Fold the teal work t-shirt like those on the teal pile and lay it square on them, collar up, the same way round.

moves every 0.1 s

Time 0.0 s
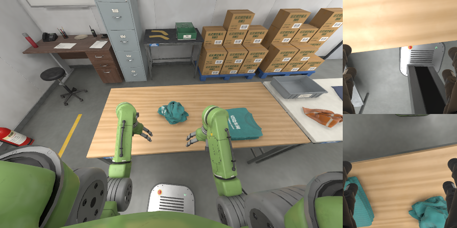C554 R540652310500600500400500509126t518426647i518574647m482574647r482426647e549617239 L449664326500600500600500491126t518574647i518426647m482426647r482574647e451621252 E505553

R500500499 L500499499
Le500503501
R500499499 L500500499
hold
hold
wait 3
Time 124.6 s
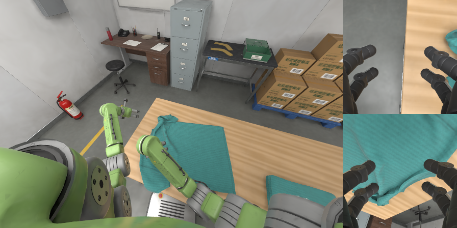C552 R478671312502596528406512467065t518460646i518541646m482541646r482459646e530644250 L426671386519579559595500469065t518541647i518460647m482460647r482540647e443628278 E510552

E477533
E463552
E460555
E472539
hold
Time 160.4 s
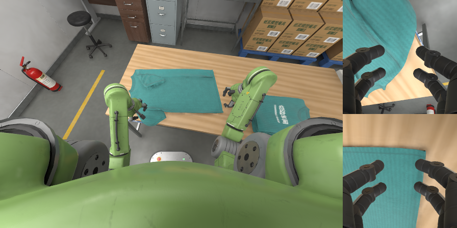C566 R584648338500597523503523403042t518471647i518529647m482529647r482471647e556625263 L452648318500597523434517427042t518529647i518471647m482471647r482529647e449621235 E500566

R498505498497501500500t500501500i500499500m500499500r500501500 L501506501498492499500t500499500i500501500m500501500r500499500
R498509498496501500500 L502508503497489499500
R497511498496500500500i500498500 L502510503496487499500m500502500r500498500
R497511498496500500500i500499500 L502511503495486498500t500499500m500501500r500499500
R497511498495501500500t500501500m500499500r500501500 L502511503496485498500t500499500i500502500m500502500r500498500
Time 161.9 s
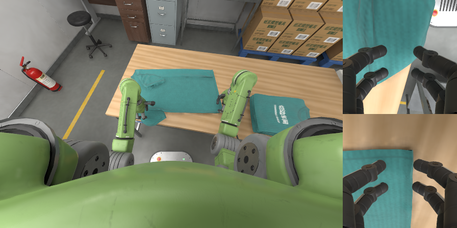C566 R580665335500600500500500400037t518474647i518527646m482526647r482474647e556625266 L455664323500600500498500400035t518526647i518474647m482475647r482526647e450617248 E500566

L499501499500498500500
R499500499i500499500 L500500499
hold
hold
R500500499 L500501500
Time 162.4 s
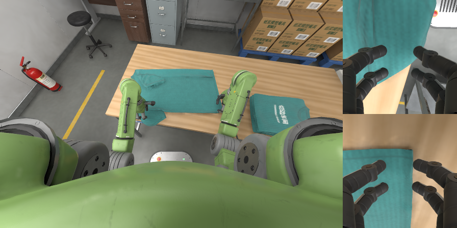C566 R580665335500600500500500400036t518474647i518526647m482526647r482474647e555626266 L455664323500600500499500400035t518526647i518474647m482475647r482526647e450617248 E500566

R500502499 L500502499
R500504498 L500505499
R500507498 L500507499
R500510498 L501510499
R500512498 L502513500
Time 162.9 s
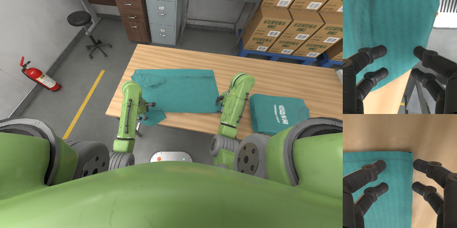C566 R580669335500600500500500400036t518474647i518526647m482526647r482474647e555627265 L456669323500600500499500400035t518526647i518474647m482475647r482526647e450618247 E500566

R500513498 L501514500
R500512498 L501513499
R499510498e499502498 L501511499e500509499
R500508498 L501508499
R500506498 L501506499
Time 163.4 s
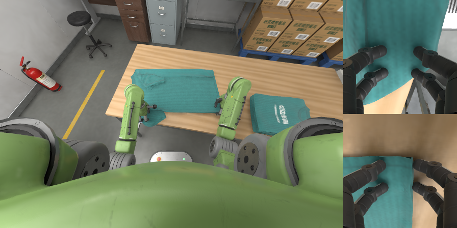C566 R580675334500600500500500400036t518474647i518526647m482526647r482474647e555629264 L456674323500600500499500400035t518526647i518474647m482475647r482525647e450622247 E500566

R500503498
L500502499m500499500
hold
hold
R499502500t500502500i500498500m500499500r500501500 Lt500498500i500501500m500501500r500499500
R499502501t500505498i500493498m500493498r500506498 L500503499t500495499i500506499m500506499r500493499
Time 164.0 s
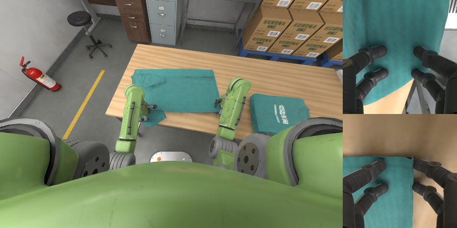C566 R580675335500600501500501400034t519475647i518525647m482525647r482475646e555630264 L456675324500600500499500400034t518525647i518475647m482476646r482525647e450622248 E500566

R500502501t500515495i500479493m500479493r500520493 Lt500485495i500521493m500520493r500479493
R500502501t500524491i500467485m500466485r500533486 Lt500476490i500534485m500534485r500466485
R500501501t500525489i500466482m500466482r500534483 Lt500474488i500535481m500535481r500465481
R500499501t500519492i500475487m500475487r500526487 Lt500481492i500524487m500526486r500474486
R500499501 Lt500483493i500523488r500475487
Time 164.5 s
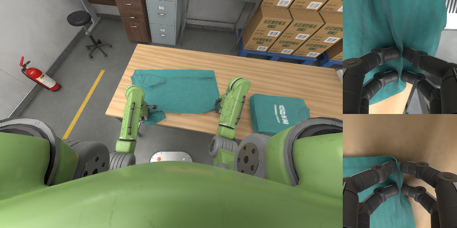C566 R580675335500600500500500400001t519490642i518507641m482508641r482492642e555630264 L456675323500600500499500400000t518509642i518493641m482492642r482508642e450622247 E500566

R499500501m500474486 Lt500483492i500524487m500526486r500474486
R499500501t500520490i500473484m500472484r500528484 L500500499t500482490i500526485m500528484r500472484
R500500502 Lt500481490i500527484m500529483
R500501502
R500501502t500521489i500472483m500471483r500529483 Lr500471483
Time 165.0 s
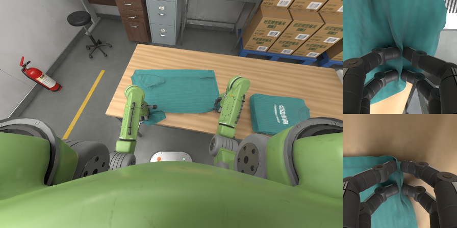C566 R580675337500600500499500400001t519491643i518507642m482508643r482492643e555630266 L456675324500600500499500400000t518509643i518493642m482492643r482508643e450622247 E500566

Lt500480489r500471482
R500501501i500471483 L500501499i500528483m500530482
Rm500470482
Lr500470482
Rt500521488i500470482r500530482
hold
Rm500470481 Lt500479489m500530481r500470481
Rt500522488r500530481
hold
hold
Li500529482m500531481
hold
Ri500470481
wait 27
R500500500 L500498500
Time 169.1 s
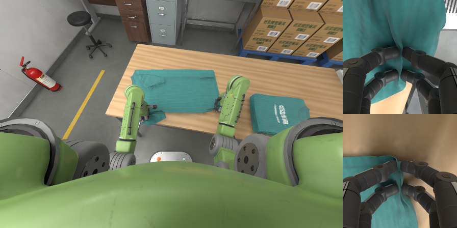C566 R580675338500600500499500400001t519491644i518507643m482508643r482492643e556630267 L456675324500600500499500400000t518508644i518493642m482492643r482508643e450622248 E500566

R500498500 L500495501
R500495501 L500489502r500469481
R500492502 L500483504501499500500t500479488
R500488504m500469481 L500478507502499500500
R499486506 L500474511502499500500r500469480
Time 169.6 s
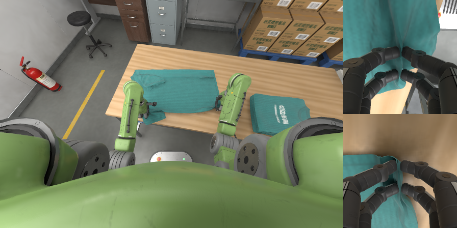C566 R580672339500600500500500400001t519491644i518507643m482508643r482492643e556628268 L456668326500600501500501400000t518508644i518493643m482492644r482508644e450619249 E500566

R499486509 L500474515m500531480
R500487511r500531481 L499476519501499500500
R500489513 L499479522502499500500
R500490514 L500481524502499500500
R500491515 L500484526
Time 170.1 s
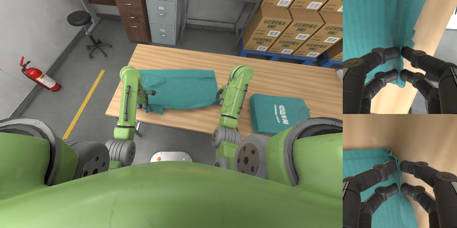C566 R580666345500600500500500400001t519491644i518507643m482508644r482492644e558624275 L456656337500600504502504400000t518508644i518493643m482492644r482508644e451613260 E500566

R501492516m500469480 L500487527501499500500
R500494516 L500488528502498500500
R500494516 L500490528
R500495517 L499492528502499500500
R500496517e502496510 L499494529e501498528
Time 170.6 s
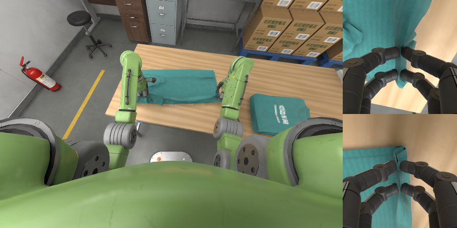C566 R580663355500600500500500400001t519491644i518507643m482508644r482492644e559620283 L456650353500600506504506400000t518508644i518493643m482492644r482508644e452609275 E500566

R500497517 L500497529502499500500
R500499517 L500499529
R500500517 L500501529502499499500
R500501517 L500503529503499500500
R500501517 L500504529
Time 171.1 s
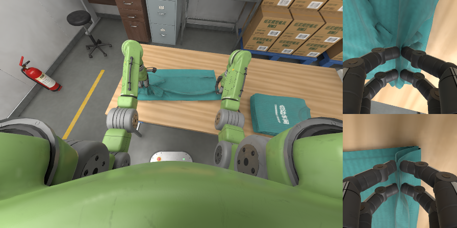C566 R581662365500600500500500400001t519491644i518507643m482508644r482492644e561617292 L456650369500600508506508400000t518508644i518493643m482492644r482508644e452606289 E500566

R500502516 L500506529502500500500
R500503516 L500509528502499499500
R500505515 L500512526503499500500
R500507514 L499516524503499500500
R500508512 L500520521503499500500
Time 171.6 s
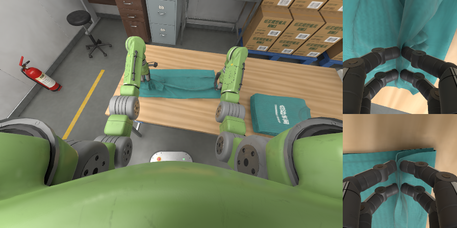C566 R581665374500600500500500400001t519491644i518507643m482508644r482492644e562614299 L456656385500600510508510401000t518508644i518493643m482492644r482508644e453604302 E500566

R500510510 L500523517503499500500
R500512508 L500525513503499500500
R500510505 L499523509
R499508502 L500519505502499500500
R499505500 L500513501
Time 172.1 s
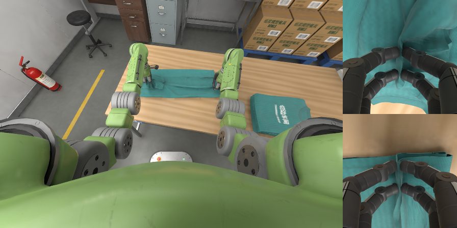C566 R581671378500600500500500400001t519491644i518507643m482508644r482492644e562614303 L456668392500599513510513401000t518508644i518493643m482492644r482508644e453606306 E500566

R500502500 L500508499
hold
hold
hold
R499501498 L500502498
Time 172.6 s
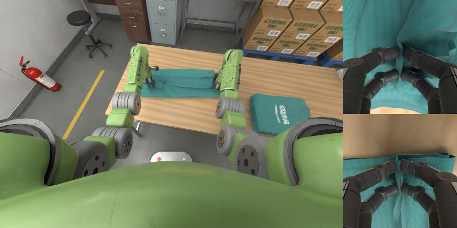C566 R581672378500600500500500400001t519491644i518507643m482508644r482492644e563614303 L456670393500599514510514401000t518508644i518493643m482492644r482508644e453606306 E500566

R499502498 L500503498
R500502499 L499504498
R500501499 L499503498
L500502498
L500501498
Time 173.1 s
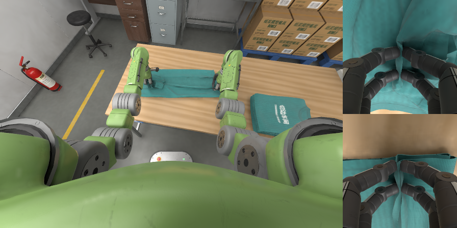C566 R581673378500600500500500400001t519491644i518507643m482508644r482492644e563614303 L457672392500599514510514401000t518508644i518493643m482492644r482508644e453607306 E500566

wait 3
Rt500517491i500476487m500476486r500525486 Lt500484492i500523488m500525486r500476486
Rt500503498i500494497m500493496r500507496 Lt500498499i500505498m500507497r500493497
Rt500491502i500510503m500510502r500491502 Lt500510502i500489503m500490502r500510502
Rt500488502i500514503m500514503r500487503 Lt500513503i500485504m500486503r500514503
Rt500488502i500516503m500515503r500485503 Lt500514503i500484504m500485503r500516503
Rt500494501i500509502m500508502r500490502 Lt500510502i500492502m500492502r500513503
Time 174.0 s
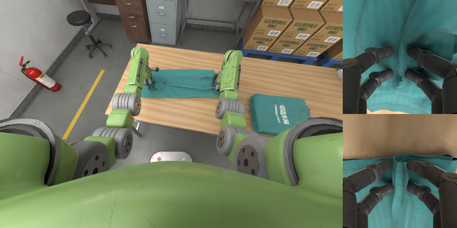C566 R581673378500600500500500400023t519479646i518518646m482519646r482481646e562614303 L456672392500599514510514401022t518519646i518481646m482481646r482517646e453607306 E500566

Rt500499501i500503501m500502501r500497501 Lt500508501i500498500m500498500r500510501
Lr500508501
Rt500504499i500494498m500494498r500507498
Rt500507498i500490497m500489497r500512497 Lt500499500i500504499m500504499r500499500
Rt500505498i500493498m500492498r500508498 Lt500492498i500511497m500511497r500489498
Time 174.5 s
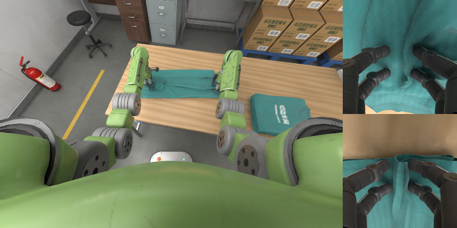C566 R581673378500600500500500400020t519481646i518517645m482517646r482483646e562614303 L456672392500599514510514401029t518524647i518479646m482479646r482524646e453607306 E500566

Rt500498500i500504501m500504501r500496501 Lt500486496i500519493m500519493r500480494
Rt500495501i500507502 Lt500485495i500519493m500519493r500479493
R499499500t500495501i500508502m500508501r500493501 L499499499i500512495
R499498503 L499496500t500500501i500499501m500501500r500497499
R500495506t500496500i500505500m500505500r500495500 L499492502t500506502i500489504m500491503r500507502
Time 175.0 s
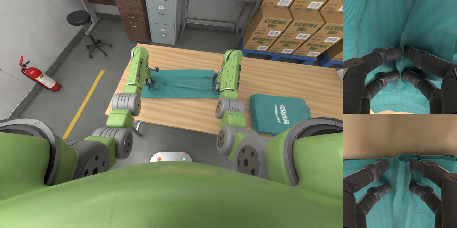C566 R581673379500600500500500400027t519478646i518521646m482521646r482479646e563613304 L456672392500599513510513401001t518512643i518495641m482493642r482510643e453607306 E500566

R500491510i500504500 L500486504t500513503i500480505m500482504r500515504
R500487511500502500500t500497500i500503500m500504500r500496500 L502479505500502500500t500508503i500486504m500486504r500512504
R501480505500506500500i500502500 L506472504500507501500t500508501i500488502m500488502r500511502
R504475499500509500500t500499500 L512468502500512501500m500495501r500505501
R506473496500509500500i500501500 L518469499500513501500t500504500i500495500m500496500r500504500
